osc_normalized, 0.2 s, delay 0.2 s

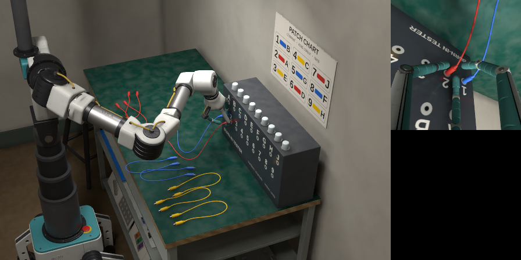R 696 -167 124, 38 25 -89, -21 96 18, 27, tips 0 -21 200, 16 10 199, -17 10 199. Base. Camera -80 -1931 1489, 28 76 -59, 94 -35 0

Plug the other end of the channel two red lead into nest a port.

[-0.235, 0.058, 0.037, -0.034, -0.015, 0.272, 0.68, 0.000, 0.000, 0.000, 0.000, 0.000, 0.000, 0.000, 0.000, 0.000, 0.000, 0.000, 0.000]
